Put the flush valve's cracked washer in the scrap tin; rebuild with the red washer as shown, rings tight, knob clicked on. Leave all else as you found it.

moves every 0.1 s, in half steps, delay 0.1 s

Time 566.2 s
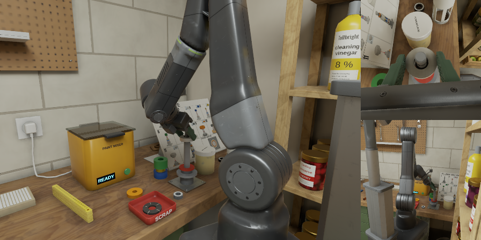C512 R507560444545571555577500437050e518447372

hold
hold
R500518500
R500540500
R500556500
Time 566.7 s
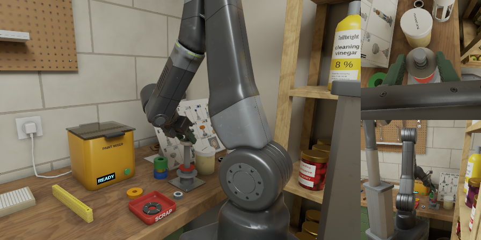C512 R507564444545571555577500437050e516447374

R502564500
R502568500
R500566500
R500552500
R502536500
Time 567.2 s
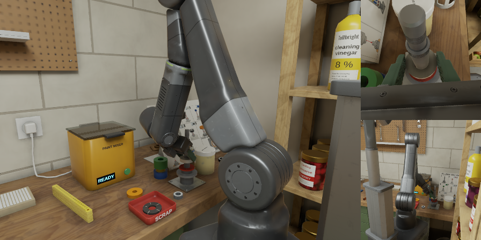C512 R507582445545571555577500437050e501456389

R500524500
R500516500
R500508500
hold
R502502500
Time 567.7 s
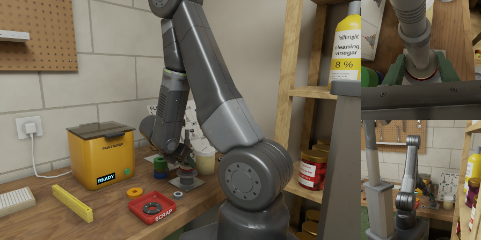C512 R507586444545571555577500436050e498458392

hold
R500500500500500500500
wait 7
R500500500500500500517
hold
hold
hold
hold
hold
hold
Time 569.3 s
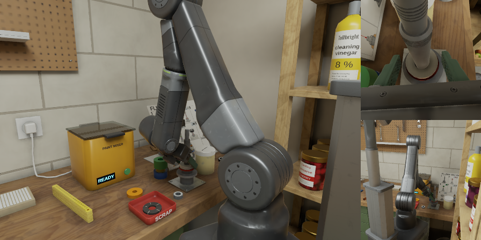C512 R507586445545571555577500436067e498459392

hold
R492484485500500500504
R480468472500498502500
R467460468500496502500
R456466474500492500500
R436492492500478498500
R419522515500464500500
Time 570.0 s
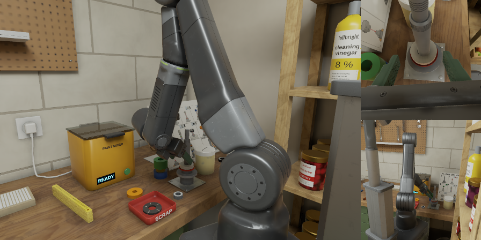C512 R498579439542571557580500441071e499455381

R416544536500458500500
R423554543500458500500
R440550536498466500500
R461536525498476502500
R482518513500486502500
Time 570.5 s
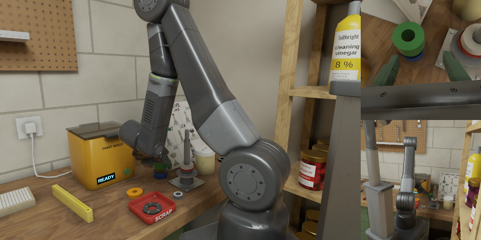C512 R480589446523571567595499468071e490462391

hold
R502500500
hold
hold
hold
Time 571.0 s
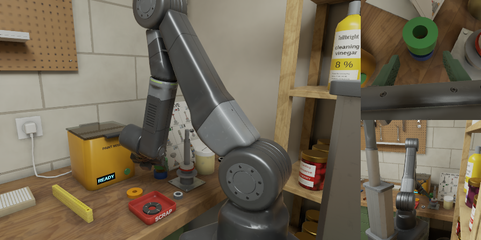C512 R478592448518571568597500474071e489464394

R506514517
R511532533
R514542541
R511538539
R510530531
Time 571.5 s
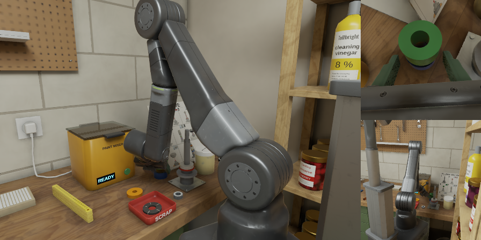C512 R480600456518571568597500474071e488470405

R509522521
R505512509
hold
hold
hold
hold
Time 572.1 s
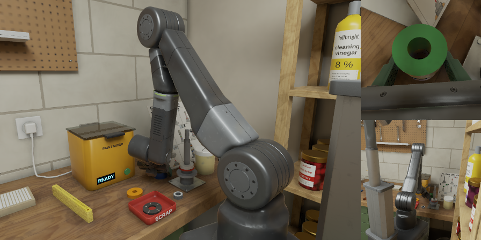C512 R481603459518571568597500474071e488473409

hold
R502498500500500500477
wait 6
R502498498500500500492
hold
hold
hold
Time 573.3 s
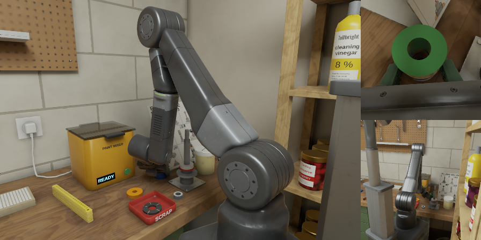C512 R481603459518571568597500474054e488473409

hold
R502498498
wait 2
R502486498
R502470498
R504450497
R504434497
R506418497500502500500
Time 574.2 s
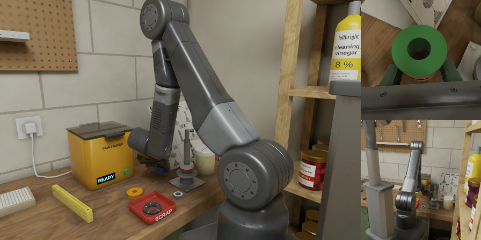C512 R481595459518571568597500474054e491468405

R507408495500504500500
R511404492502506500500
R515404492502506500500
R521406491500508500500
R526406486500512500500
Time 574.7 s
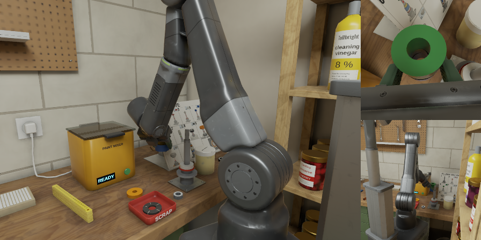C512 R483571458520571568596500471054e504454386

R532408484500516498500
R538412481500518498500
R545420476502520500500
R553426471502524500500
R560442468500528500500
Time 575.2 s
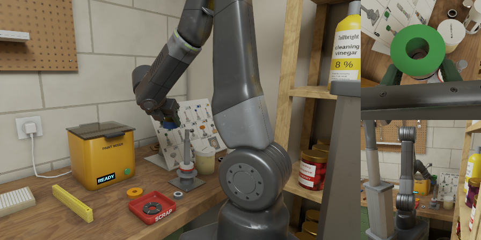C512 R493548452530571564590501457054e521446369

R564462467500530498500
R557490472500526498500
R543514478500522498500
R526528486
R513530494502506500500
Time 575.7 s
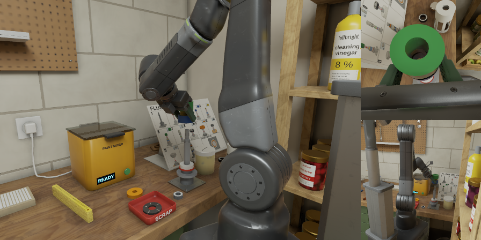C512 R507544445544571555578500438054e529444363

R506520499
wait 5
R500500500
hold
R500500500
R500500500
hold
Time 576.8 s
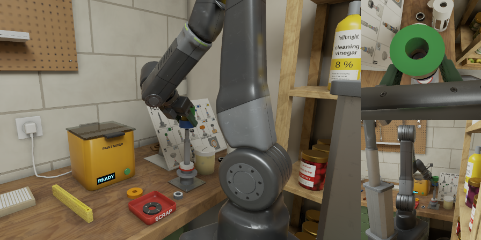C512 R508547445545571555577500437054e528444364

R500502500
R500518500
R502536500
R502548500
R500546500
R500536500
